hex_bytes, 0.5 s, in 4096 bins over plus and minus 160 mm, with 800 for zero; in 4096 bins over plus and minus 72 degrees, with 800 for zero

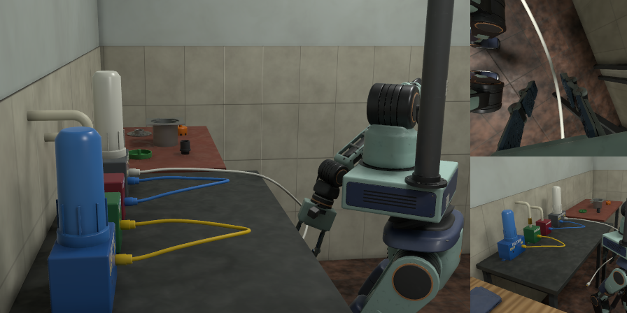R 184 691 1594, -35 93 -11, -94 -34 11, 50. Base. Camera 1345, 0 23 97, 100 -1 0

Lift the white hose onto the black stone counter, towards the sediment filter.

87C85AA247867EC800BCB800800800
